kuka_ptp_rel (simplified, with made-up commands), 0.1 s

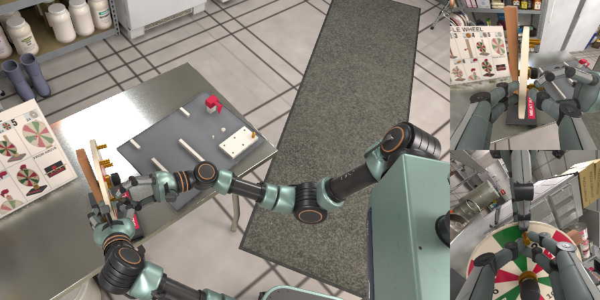R joints 23 -5 79 78 -33 -48, 732 -70 254, 83 56 10, 20 -45 87, 0, tips 0 -8 144, 12 12 147, -12 -1 142. L joints 48 -11 64 38 -72 41, 741 -29 272, 48 -73 -49, -83 -55 0, 14, tips 0 14 145, 12 -17 148, -12 -17 147. Torso joints 762. Base. Camera 438 333 1127, 6 -58 -81, -98 -20 8

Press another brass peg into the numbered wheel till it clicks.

L: PTP_REL {A1 -0.20, A2 -0.08, A3 0.43, A4 -0.13, A5 -0.19, A6 0.15}
L: GRIP(38.2)
L: SET_thumb({thumb_x 0.0, thumb_y 9.4, thumb_z 0.8})
L: SET_index({index_x 0.0, index_y -10.3, index_z -0.1})
L: SET_middle({middle_x 0.0, middle_y -10.2, middle_z -0.1})
